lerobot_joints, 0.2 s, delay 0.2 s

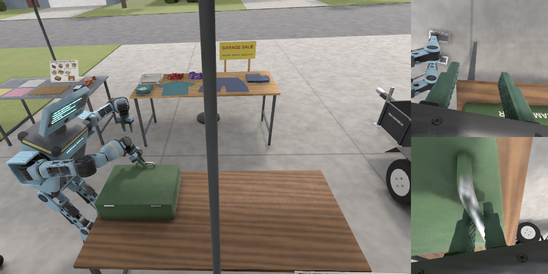R joints 120 -2 -99 80 -113 76 78, 565 99 168, 50 5 -87, -17 99 -4, 12. L joints 105 81 -57 132 105 -109 -37, 332 363 260, 0 0 -100, 100 -1 0, 51. Torso joints 426. Base. Camera 1291 -1097 1265, -19 81 -56, 98 20 -5
{"right_j1.pos": 120.3, "right_j2.pos": -2.3, "right_j3.pos": -99.0, "right_j4.pos": 80.5, "right_j5.pos": -112.7, "right_j6.pos": 75.9, "right_j7.pos": 77.6, "right_grip.pos": 11, "left_j1.pos": 105.0, "left_j2.pos": 81.0, "left_j3.pos": -56.8, "left_j4.pos": 132.3, "left_j5.pos": 105.5, "left_j6.pos": -108.6, "left_j7.pos": -37.0, "left_grip.pos": 46, "t1.pos": 426.4, "forward.pos": 0.0, "left.pos": 0.0, "turn_left.pos": 0.0}

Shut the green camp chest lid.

{"right_j1.pos": 120.2, "right_j2.pos": -2.1, "right_j3.pos": -98.9, "right_j4.pos": 80.8, "right_j5.pos": -112.7, "right_j6.pos": 75.9, "right_j7.pos": 77.6, "right_grip.pos": 7, "left_j1.pos": 105.1, "left_j2.pos": 81.0, "left_j3.pos": -56.7, "left_j4.pos": 132.4, "left_j5.pos": 105.6, "left_j6.pos": -108.7, "left_j7.pos": -36.9, "left_grip.pos": 46, "t1.pos": 426.6, "forward.pos": 0.1, "left.pos": 0.0, "turn_left.pos": 0.0}
